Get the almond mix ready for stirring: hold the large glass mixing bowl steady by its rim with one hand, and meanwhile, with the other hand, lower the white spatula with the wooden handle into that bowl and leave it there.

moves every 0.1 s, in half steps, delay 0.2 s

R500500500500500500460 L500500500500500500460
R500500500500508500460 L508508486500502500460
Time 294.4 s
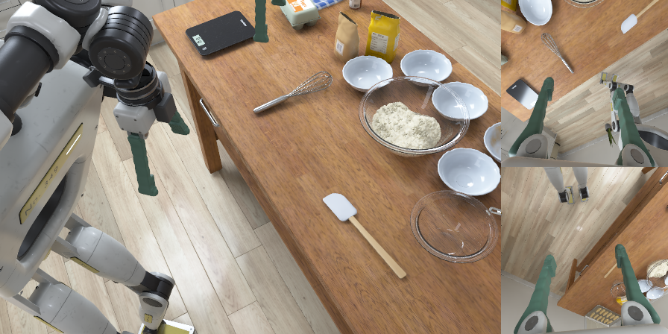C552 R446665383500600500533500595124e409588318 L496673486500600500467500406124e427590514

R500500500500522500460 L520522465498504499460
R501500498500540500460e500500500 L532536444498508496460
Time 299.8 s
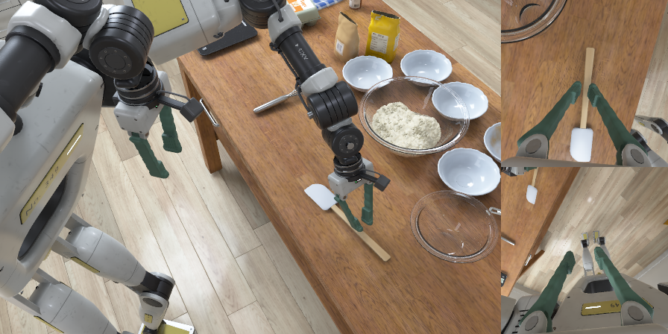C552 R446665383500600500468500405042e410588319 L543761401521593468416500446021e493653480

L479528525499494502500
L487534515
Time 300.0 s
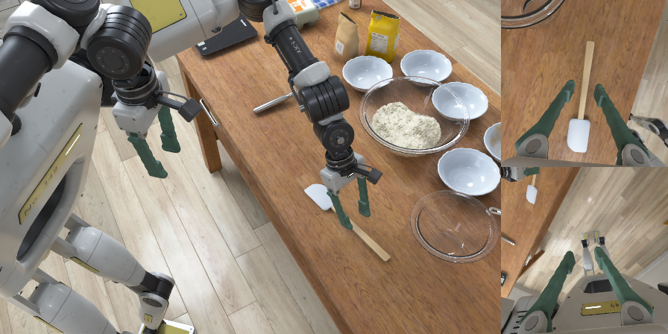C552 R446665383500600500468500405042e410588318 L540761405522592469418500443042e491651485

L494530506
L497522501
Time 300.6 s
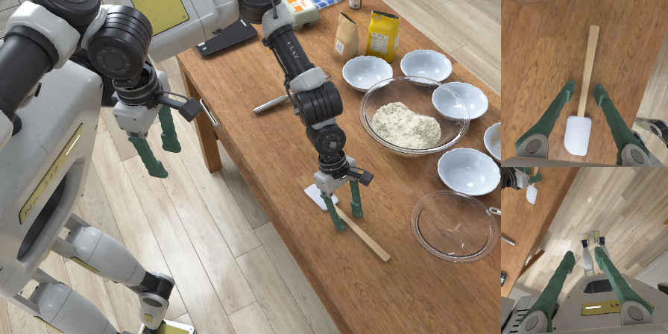C552 R446665383500600500468500405042e410588319 L537768408522592469419500442041e491655488

L499508502502500501490
L499508502500500500490
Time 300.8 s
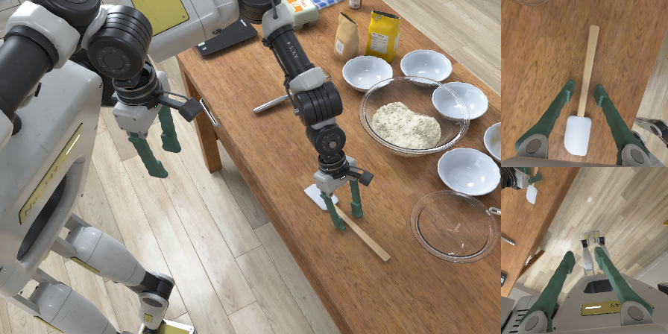C552 R446665383500600500468500405042e410588319 L537768408522592469419500442041e491655488

L499508502500500500461
hold
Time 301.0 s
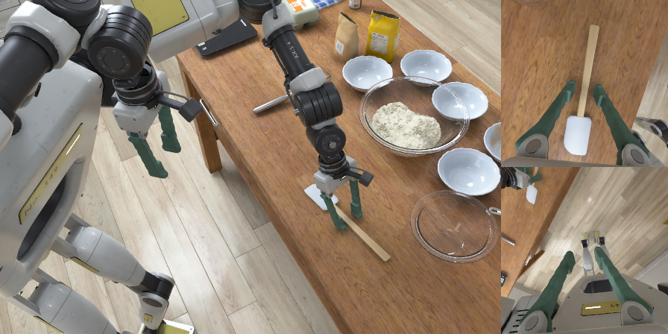C552 R446665383500600500468500405042e410588319 L537768408522593469419500442034e491655487

L502506501
hold
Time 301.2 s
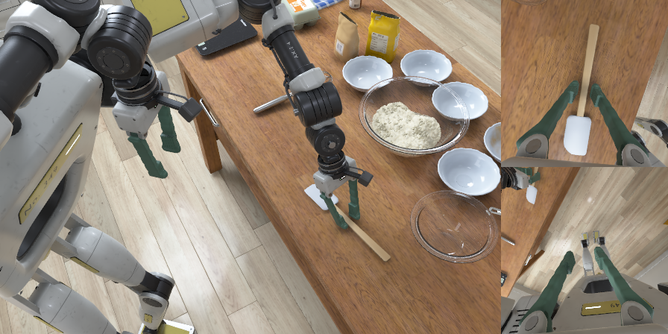C552 R446665383500600500468500405042e410588318 L537768408522593469419500442018e491655488

hold
hold
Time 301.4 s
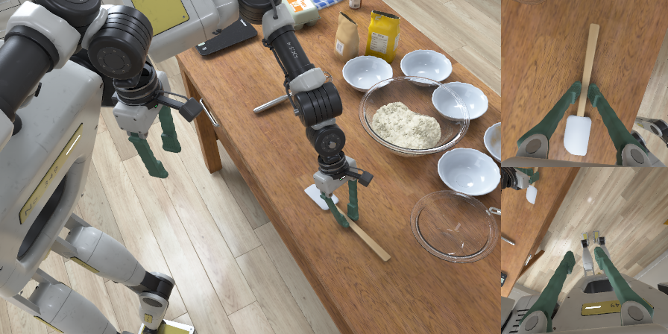C552 R446665383500600500468500405042e410588318 L537768408522593469419500442015e491655488

hold
R508528498507504495500e513512461 L500486500500504500500
R516558495516506488500e531534421 L500466500500508500500e494484510
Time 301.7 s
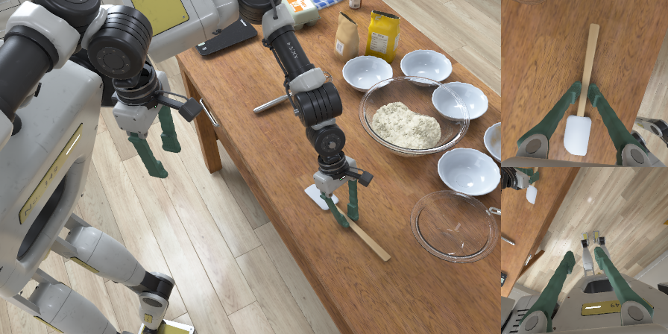C552 R446665383500600500468500405042e410588318 L537768408522593469419500442015e491655488

R517570494523508483500 L499448497500518500500e490474517
R518570496530510480500 L497442498499530502500
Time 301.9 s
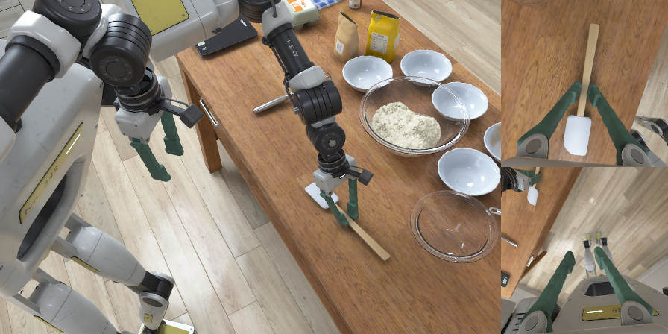C552 R447669383503600504466504406042e411589315 L537766408522592469418500443015e491654488

R518564501531510478500 L495446502499536502500
R520560502531510478500 L493454505499538502500
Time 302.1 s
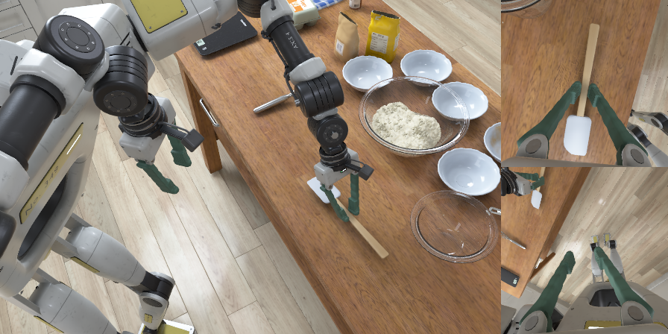C552 R449677382510599513463516408042e415595305 L537760408519592467413500451015e490652490

R520554505531510478500 L493458505497538501500
R520550505531512478500 L493462505498536499500
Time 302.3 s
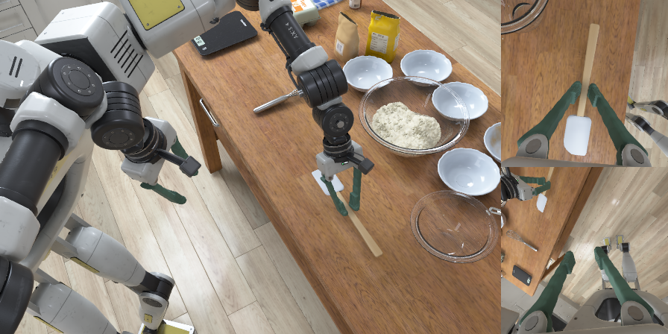C552 R451684382519595524462529412042e419602295 L536755408514592464407499464015e489648491

R521548503531512478500 L491464504500536500500
R521548503531510478500 L491464504499536502500
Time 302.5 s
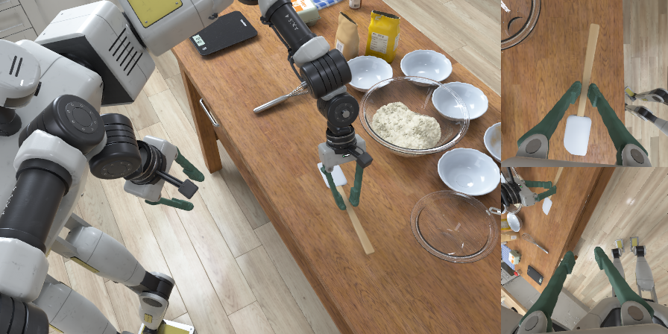C552 R454690383528590533461542418042e422609286 L535750409508592462403499477015e488645492

R520546505531510478500e513574452 L490466506499536502500
R524544507531510478500 L489468507500536500500
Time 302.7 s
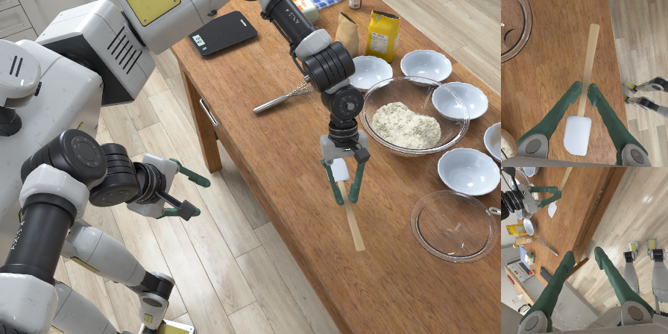C552 R456695383537583542462555426042e424617280 L534746409503592461400499491015e487642492

R525542509531510478500 L488466509498536499500
R525540509531510478500 L487468511499536502500
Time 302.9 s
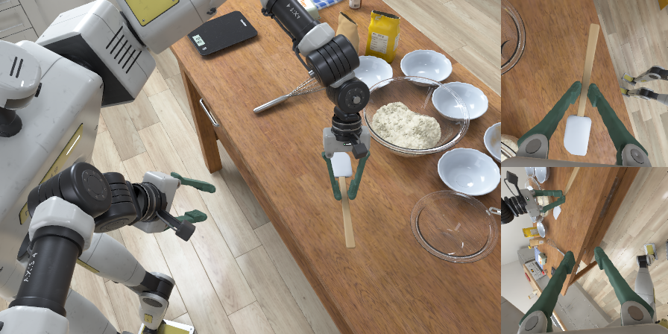C552 R458700383543577548463563432042e425625274 L533743410498592460400499502015e487640492

R527540509528510479500e507632463 L487470511499536502500
R529538510528510479500e492634461 L487470511500534500500
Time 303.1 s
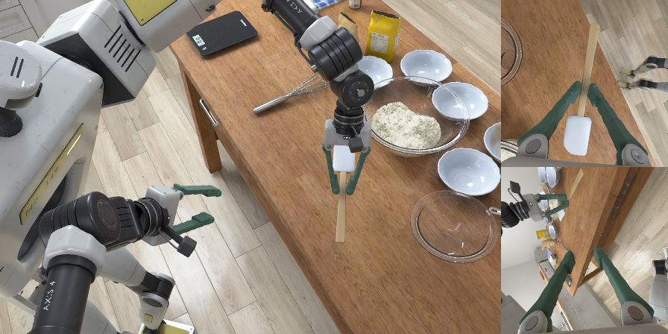C552 R461705385552564556467576444042e428636270 L531738411492591460402500519015e486637491

R526530510524510482500e482630462 L487476511500530500500
R523524508520508486500e474628469 L488482509500524500500
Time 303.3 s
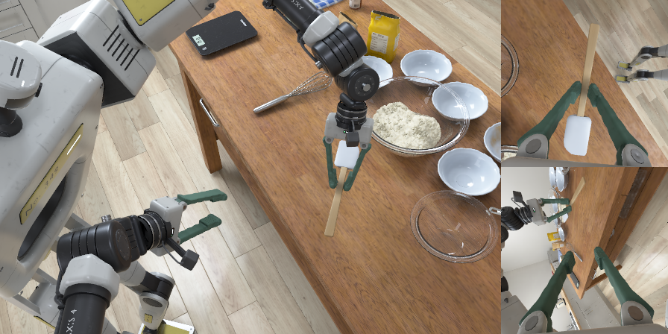C552 R463709386557557559470582451042e429650266 L530736412487591461404499529015e486634489

R520522509519506488500e465630473 L488484509499520502500
R522522510520506486500e459636484 L489484512499520502500
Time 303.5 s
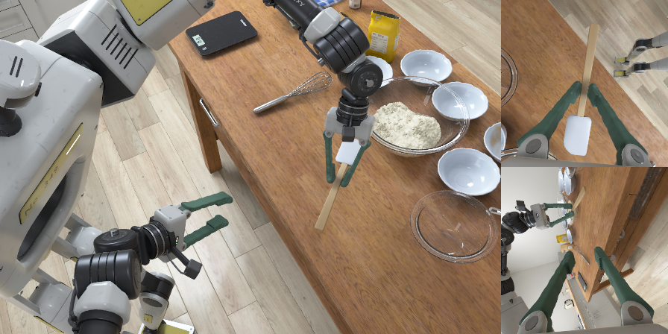C552 R467713387564545562475589462042e427664262 L528732413482591463410500543015e485632487

R525520512518506485500e454640497 L490482513500522500500
R527518513518506485500e450642511 L488484514500522500500
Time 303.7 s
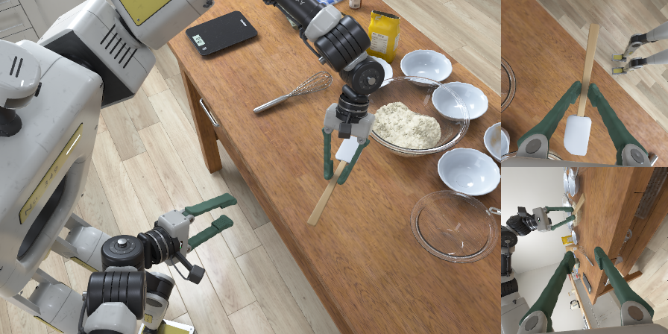C552 R468715388566540563477591467042e424677259 L527731414480591464412499548015e485630486

R531518515521506484500e449636524 L485484514500522500500
R543522526524508482500 L481484526500526500500
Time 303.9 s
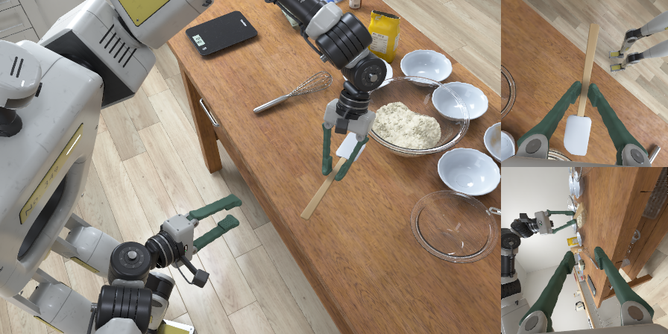C552 R472718390571531564481595474042e420691259 L526729416476591466418500557015e485628485

R558522535528510479500 L479482534500532500500
R562518540522508482500 L487492539499530502500e498488487
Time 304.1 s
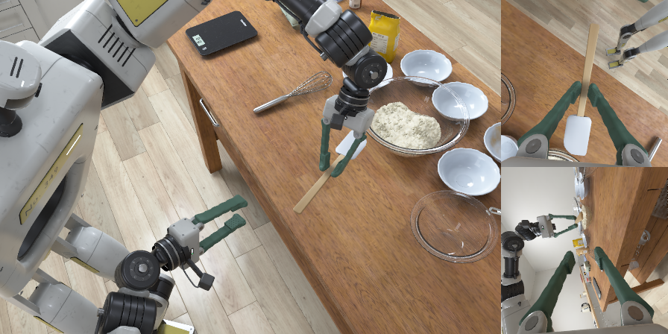C552 R475721391574523564486597482042e415705261 L524727418473591468423500564015e484626484

R556510539514506487500 L499504538499524502500e506506490
R537502528 L504508525499514502500e506508494
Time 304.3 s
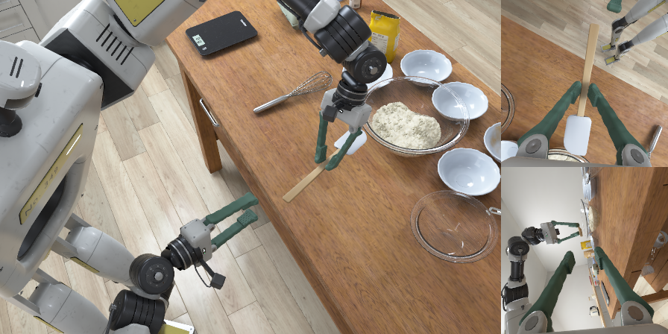C552 R482724395577512563491599492042e411719268 L522725422470591471432500573015e483623483

L502504508500506500500e503504495
R501496503501500498500
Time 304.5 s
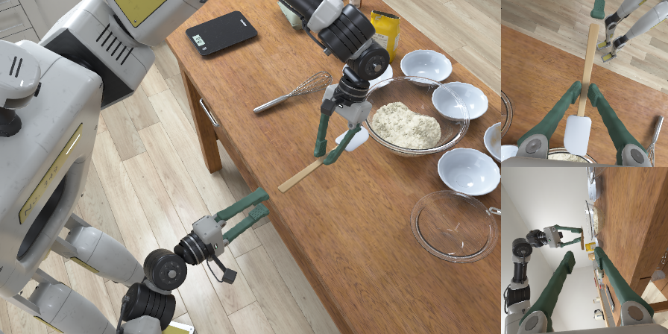C552 R487725399579507562495600496042e412724274 L522726426467590473438500578015e483623483

hold
R501498503
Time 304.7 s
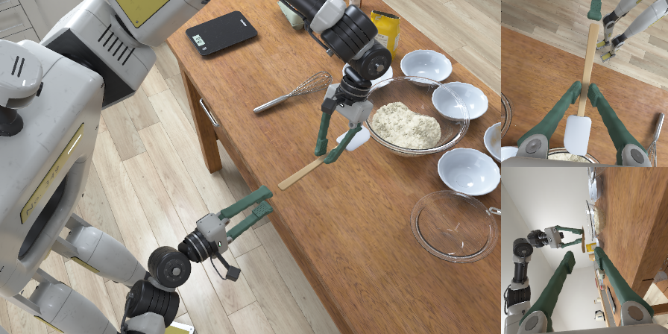C552 R488725400579506561495600496042e412724276 L522726427466590473439501579015e483624482

R514498512
R527498522
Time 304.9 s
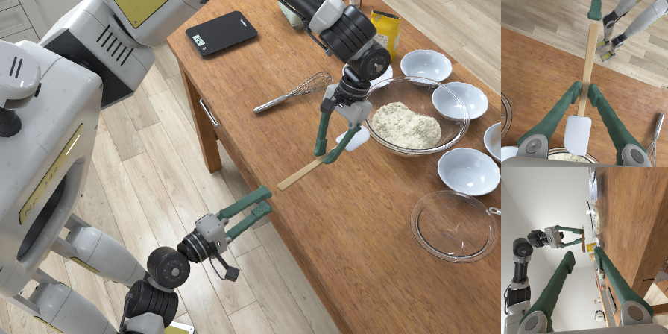C552 R488725400579506561496600497042e412725276 L522726426467591474439501579015e483624482

R534498529
R538498531
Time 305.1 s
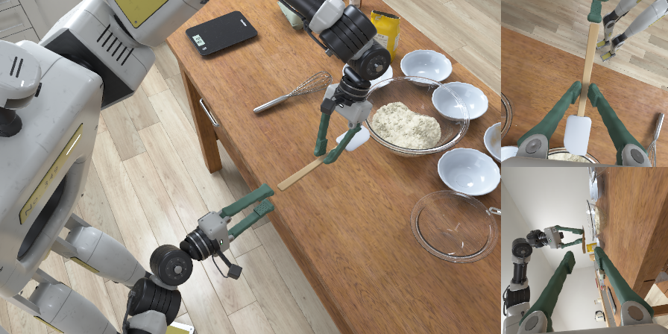C552 R490725402579506561496600496042e413725277 L522726426467591474439501579015e483624482

R533500528500502500500e523494532
R526502519e518494524
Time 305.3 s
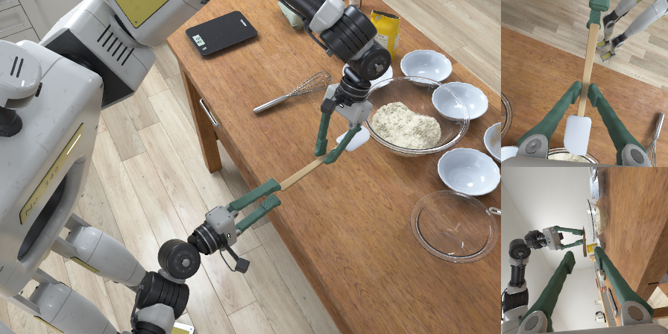C552 R494725405579505561496600497042e416724280 L522726426467591474439500579015e484624482

R518502513
R511500509
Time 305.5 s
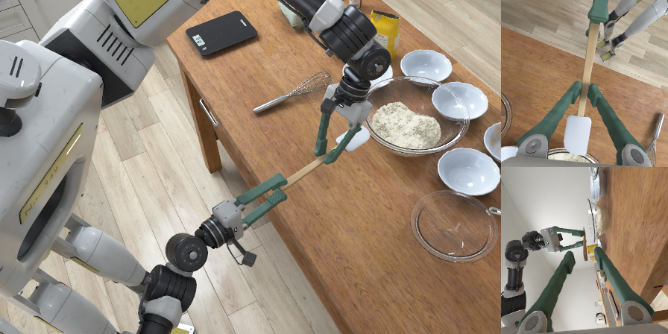C552 R498725408579505561496600497042e418724284 L522726426467591474439500579015e483624482

R506500506
hold
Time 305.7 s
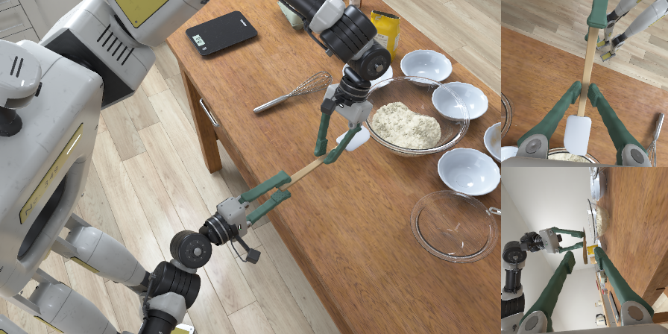C552 R499725409579505561496600497042e420723286 L522726426467591474439500579015e484624482

R500500500
R500500500500500500460
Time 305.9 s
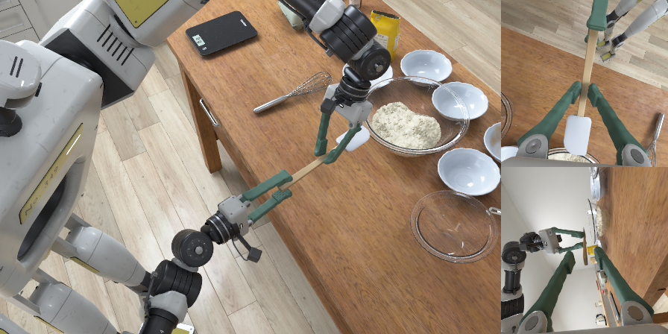C552 R500725409579505561496600497042e420723287 L522726426467591474439500579015e484624482

R500500500500500500460
R500500500500500500460
R498500499500500500462
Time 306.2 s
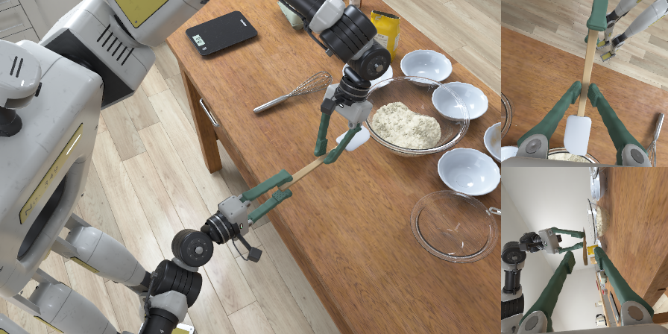C552 R500725410579505561496600497042e420723287 L522726426467591474439501579015e483624482

hold
R500500500
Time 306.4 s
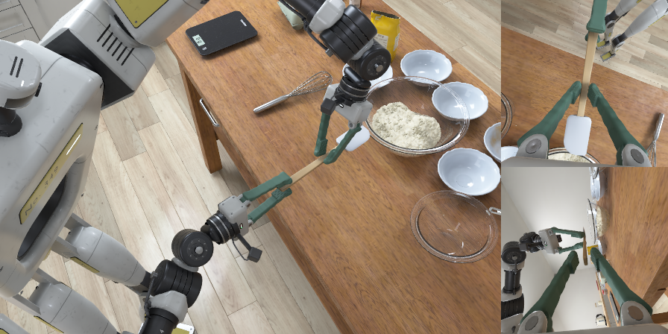C552 R500725410579505561496600497019e420723287 L522726426467591474439501579015e483624482

hold
hold
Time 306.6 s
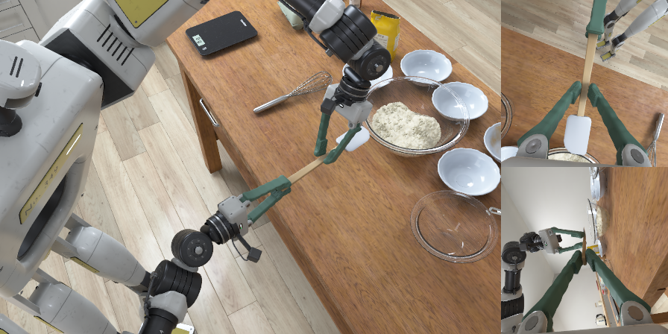C552 R500725409579505561496600497006e420723287 L522726426467590474439501579015e483624482

hold
hold
L500500500500500500540
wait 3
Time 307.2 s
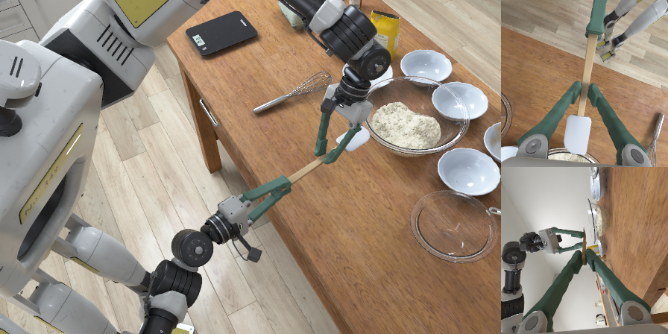C552 R500725410579505561496600497005e420723287 L522726426467590474439501579015e484624482

hold
hold
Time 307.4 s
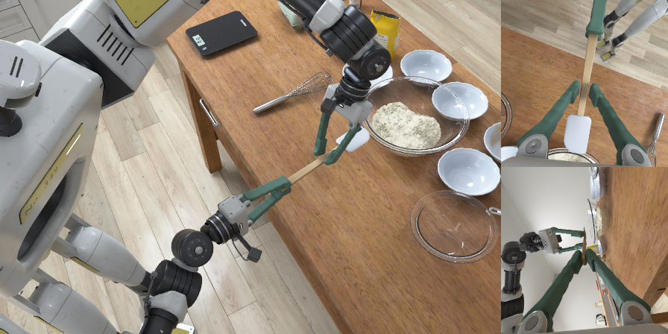C552 R500725410579505561496600497005e420723287 L522726426467590474439501579026e484624482

hold
hold
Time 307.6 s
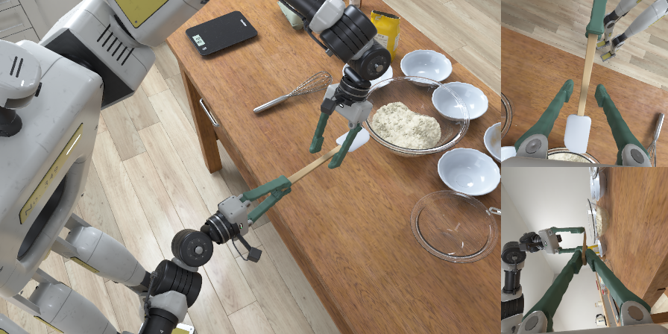C552 R500725410579506561496600497005e420723287 L522726426467590474439501579053e484624482

L502492508
L508474527
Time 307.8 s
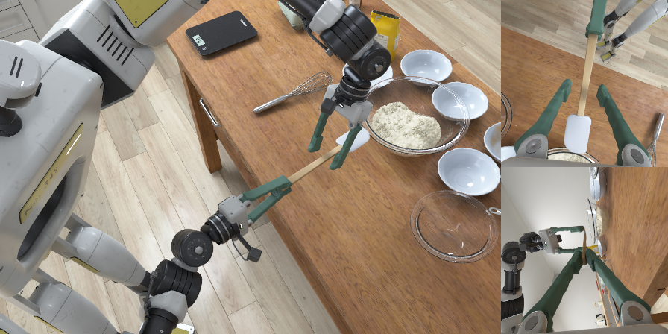C552 R500725410579505561496600497005e420723287 L522726426467590474439501579055e484624482

L515460550501498498500
L524458576502494492500
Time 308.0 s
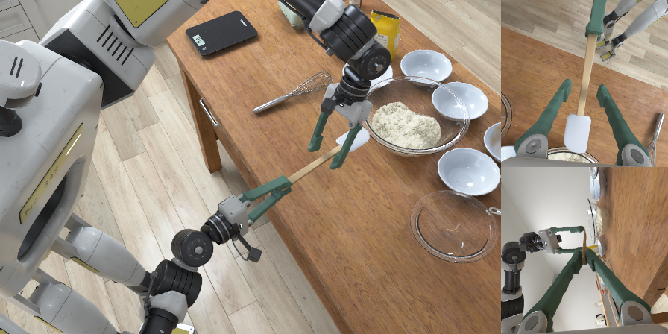C552 R500725410579505561496600497005e420723287 L522726427467591474439500579055e483623482

L529464590502490485500
L533472597502486480500
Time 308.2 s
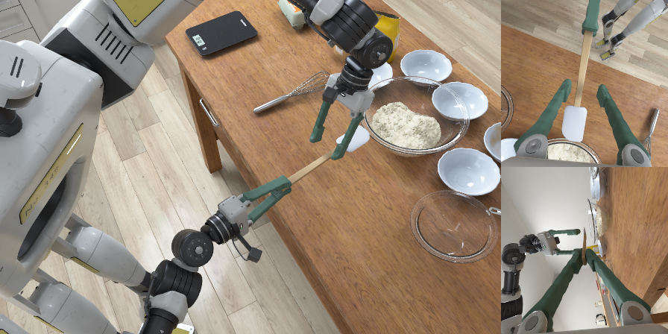C552 R500725409579505561496600497005e420723287 L524721432468591474438501579055e481621484

L536480599504484477500
L539486598506482473500
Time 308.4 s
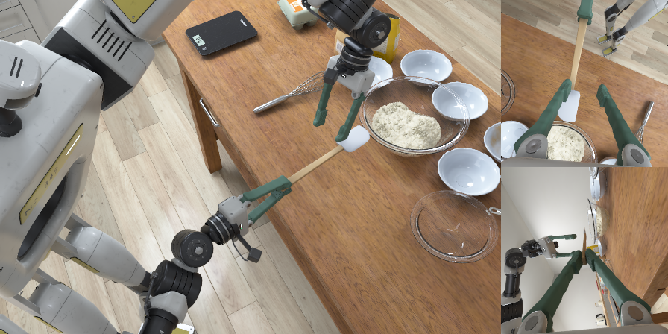C552 R500725409579505561496600497005e420723287 L527717442474593473435504576055e477618490

L540492596505480471500
L542498595503478470500
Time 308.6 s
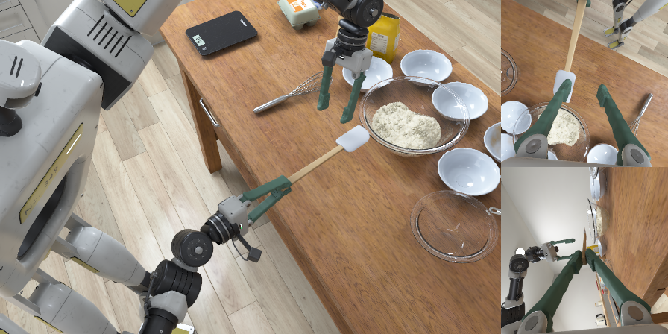C552 R500725410579505561496600497005e420723287 L530715451481594472432508573055e473616498

R500500500 L544506596505478471500
L548514594504480472500
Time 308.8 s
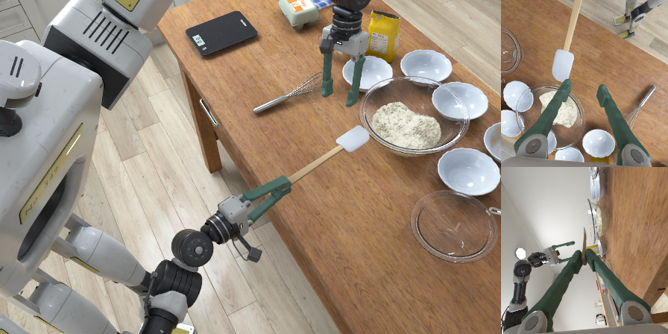C552 R500725409579505561496600497005e420723287 L536714464496596473427516567055e467616507

L550530586503482474500e474542559
L554550572505484475500e488550546
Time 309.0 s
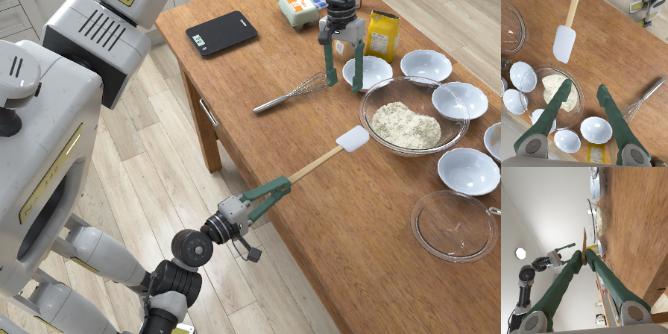C552 R500725410579505561496600497005e420723287 L541714475510596475424523561055e462618515

L549562551504486481500
L537564523502492488500
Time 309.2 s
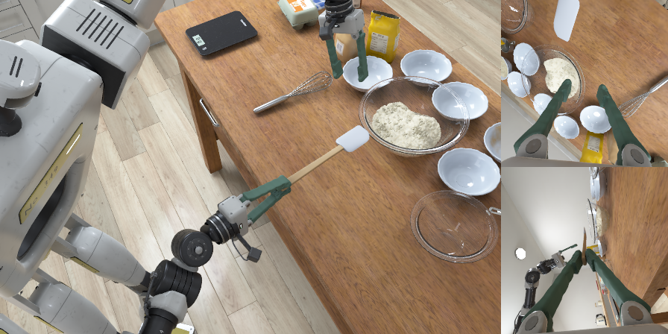C552 R500725409579505561496600497005e420723287 L546717485521595476422530555055e459623522

L525550505501496494500
L511524497
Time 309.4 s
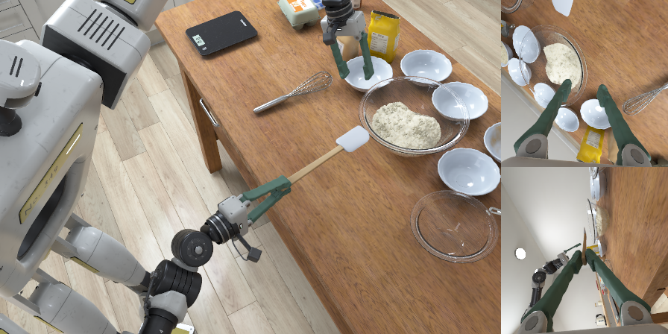C552 R500725410579506561496600497005e420723287 L550722490527594479422534553055e459628525

L502504497501500498500
hold
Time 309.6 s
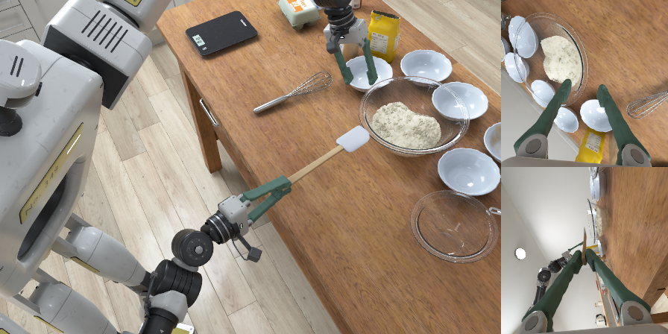C552 R500725410579506561496600496005e420723287 L554730492531593480422537550055e461631525

hold
L506520497
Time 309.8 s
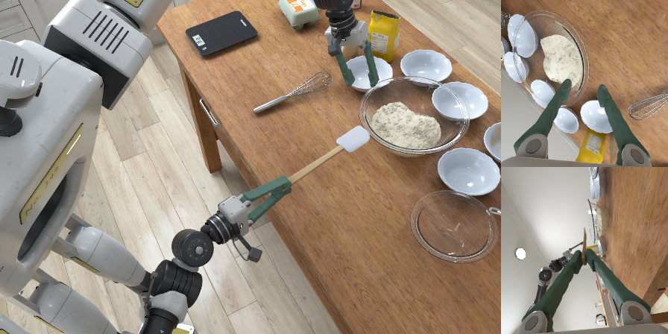C552 R500725409579505561496600497005e420723287 L555731492531593480422537551055e461631525

L514540492
L518550489
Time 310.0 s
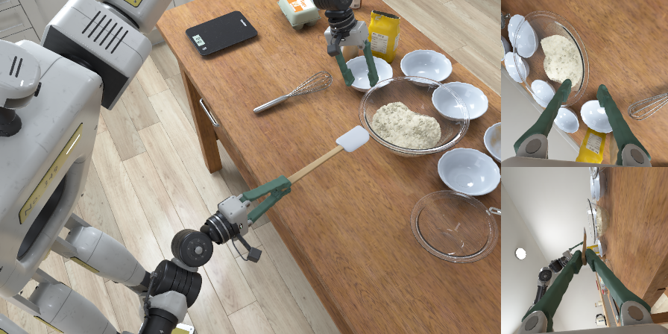C552 R500725409579505561496600497005e420723287 L555730492532593480422537551055e461631525

L519548488498500499500
L515542490
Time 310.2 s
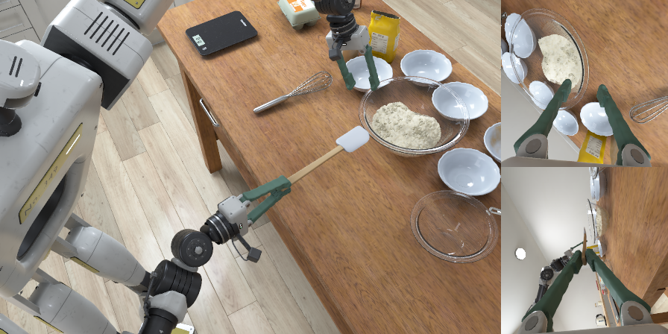C552 R500725409579506561496600497005e420723287 L556735491531593480422537551055e464633523

L510532494
L507522495
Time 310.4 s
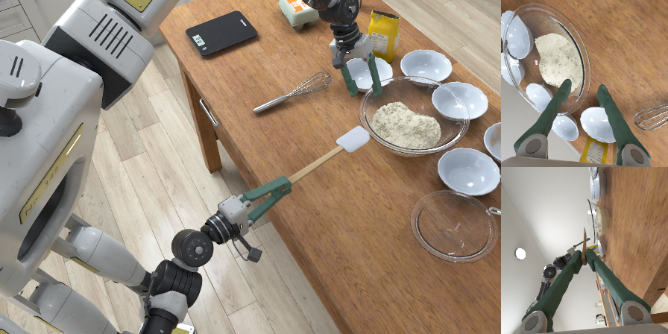C552 R500725409579506561496600497005e420723287 L558740489531593480422537551055e467635521

L505514496
hold
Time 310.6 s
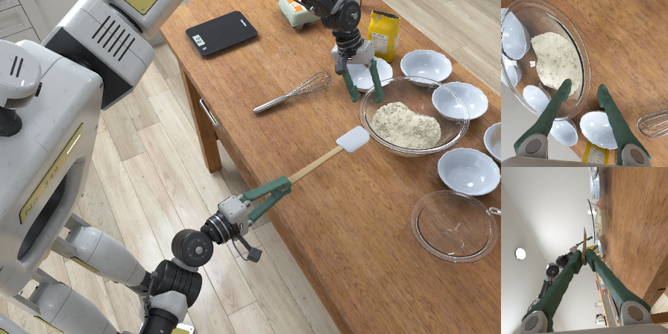C552 R500725409579506561496600497005e420723287 L559744489531593480422537550055e469637520

L500502500
L500502500500500500460
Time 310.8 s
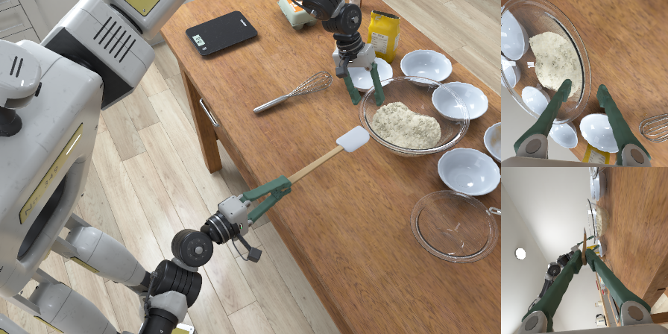C552 R500725409579505561496600497005e420723287 L560746488532593480422538550055e470638520

L500502500500500500460
L500500500500500500460
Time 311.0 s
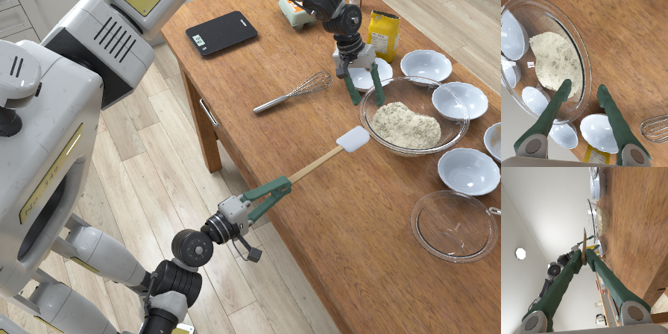C552 R500725409579505561496600497005e420723287 L560746488532593480422538550055e470638520

L500500500500500500460
L500500500500500500461
